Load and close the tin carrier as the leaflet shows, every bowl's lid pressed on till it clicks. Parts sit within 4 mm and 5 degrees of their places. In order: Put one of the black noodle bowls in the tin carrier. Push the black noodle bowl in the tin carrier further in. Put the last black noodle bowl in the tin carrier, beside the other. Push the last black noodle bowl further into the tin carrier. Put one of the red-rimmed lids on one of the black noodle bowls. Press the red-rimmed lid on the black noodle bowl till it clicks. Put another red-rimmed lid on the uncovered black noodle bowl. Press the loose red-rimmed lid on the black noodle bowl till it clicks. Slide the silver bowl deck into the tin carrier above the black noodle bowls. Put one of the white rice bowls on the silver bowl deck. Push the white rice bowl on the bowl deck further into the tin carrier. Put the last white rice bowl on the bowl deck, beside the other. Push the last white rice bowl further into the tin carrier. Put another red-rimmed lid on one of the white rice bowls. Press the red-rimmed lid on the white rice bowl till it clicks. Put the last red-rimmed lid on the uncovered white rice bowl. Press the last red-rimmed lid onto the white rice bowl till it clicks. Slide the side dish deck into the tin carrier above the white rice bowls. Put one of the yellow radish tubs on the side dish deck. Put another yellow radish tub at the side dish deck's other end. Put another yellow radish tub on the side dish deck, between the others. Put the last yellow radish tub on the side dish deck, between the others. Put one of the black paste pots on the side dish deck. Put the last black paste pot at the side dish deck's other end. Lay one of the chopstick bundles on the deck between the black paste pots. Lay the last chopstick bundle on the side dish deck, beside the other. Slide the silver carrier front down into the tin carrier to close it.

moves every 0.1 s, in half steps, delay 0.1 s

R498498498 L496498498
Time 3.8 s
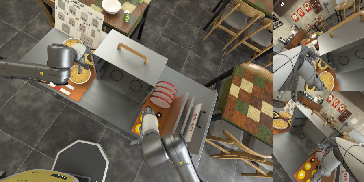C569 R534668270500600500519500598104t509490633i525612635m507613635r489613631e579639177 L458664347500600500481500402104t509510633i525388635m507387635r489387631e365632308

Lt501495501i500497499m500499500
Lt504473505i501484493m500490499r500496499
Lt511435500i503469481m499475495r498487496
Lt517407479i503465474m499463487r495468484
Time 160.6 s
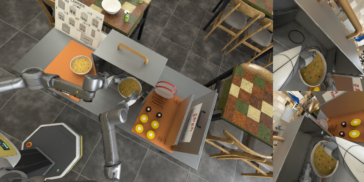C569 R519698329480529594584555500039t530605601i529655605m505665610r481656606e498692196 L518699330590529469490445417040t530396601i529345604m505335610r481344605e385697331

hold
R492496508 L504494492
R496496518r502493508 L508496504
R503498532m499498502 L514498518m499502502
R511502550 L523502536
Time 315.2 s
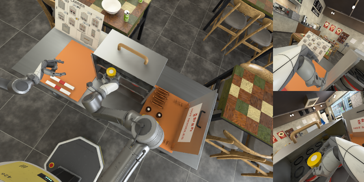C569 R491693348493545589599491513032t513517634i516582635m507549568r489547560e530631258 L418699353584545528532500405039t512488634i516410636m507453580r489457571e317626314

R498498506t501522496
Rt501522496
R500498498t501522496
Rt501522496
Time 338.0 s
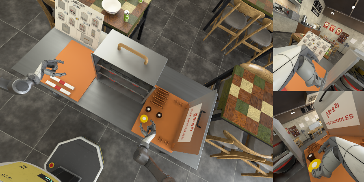C569 R559748281479543588596490528040t512512634i516589635m507547580r489543571e567661190 L419698353584546528532500405039t512488634i516410636m507453580r489457571e317626314

hold
hold
R498506502t500497500i500503500
R496514508
R494524514
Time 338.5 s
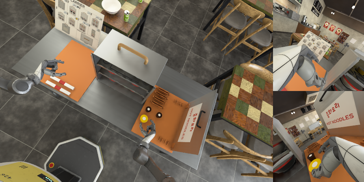C569 R558749281479543588596490528040t512512634i516590635m507547580r489543571e567662190 L419698353584546528532500405039t512488634i516410636m507453580r489457571e317626314

R494530516i500501500
R494532518
R494528516
R494520512
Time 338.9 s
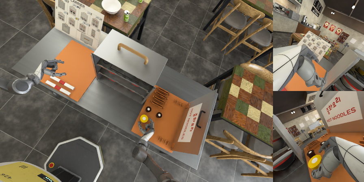C569 R557755285479543588596490528044t512509634i516592635m507547580r489543571e565667194 L419698353584546528532500405039t512488634i516410636m507453580r489457571e317626314

R496510508
R496504504
hold
hold
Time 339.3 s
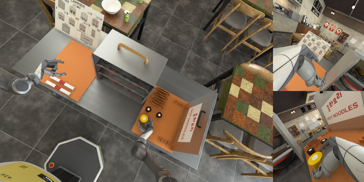C569 R557758287479543588596490528044t512509634i516592635m507547580r489543571e564670196 L419698353584546528532500405039t512488634i516410636m507453580r489457571e317626314

hold
Rt500502500i500496500
Rt501505500i500493500
Rt501508500i500490500
Rt501509500i500489500
Rt501509500i500502500
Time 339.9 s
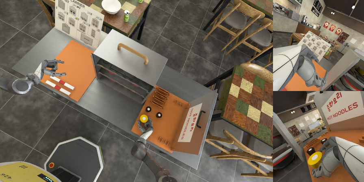C569 R557758287479543588596490528036t513514634i516586635m507547580r489543571e564670196 L419698353584546528532500405039t512488634i516410636m507453580r489457571e317626314

Rt500502500i501496500
Rt500509499i502487498m500500497r500500497
Rt500515498i502476496
Rt501519497m500500496r500500497
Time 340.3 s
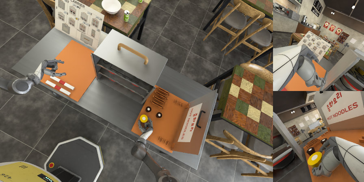C569 R557758287479543588596490528033t513516634i516584636m507547579r489544570e564670196 L419698353584546528532500405039t512488634i516410636m507453580r489457571e317626314

Rt501523496i502477495m500500497r500500497
R498496500t502523496m500500497r500500497
R498494500t502523496m500500497r500500497
R498484498t502523496m500500497r500501497
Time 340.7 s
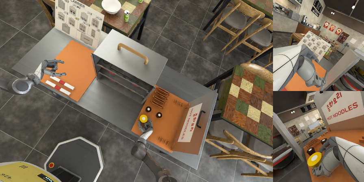C569 R557758287479543588596490528032t513516634i516582635m507547575r489544566e564670196 L419698353584546528532500405039t512488634i516410636m507453580r489457571e317626314

R500468498t501523496m500500497r500501497
R496450502500502500500t501523496m500500497r500501497
R490432510500504500500t501523496m500500497e510454496
R478418522500508500500t501523496m500501498r500501498e508452504
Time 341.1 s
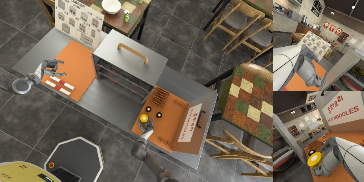C569 R556752287480543588596490527032t513516634i516582635m507547571r489545562e565666195 L419698353584546528532500405039t512488634i516410636m507453580r489457571e317626314

R469412539500512500500t501523496m500501498e504458516
R457412549500516500500t501523496m500502499r500502499
R453410555502518500500t501523496m500501499
R451410557502516500500t501523496
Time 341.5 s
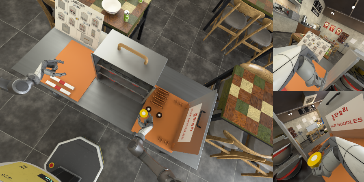C569 R551735294487544589598491519033t513516634i516582635m507548568r489546560e566657197 L419698353584546528532500405039t512488634i516410636m507453580r489457571e317626314

R449412557500514500500t501523496
R449414557500512500500t501523496
R447414557502510500500t501523496
R447414559502510500500t501523496e479470572
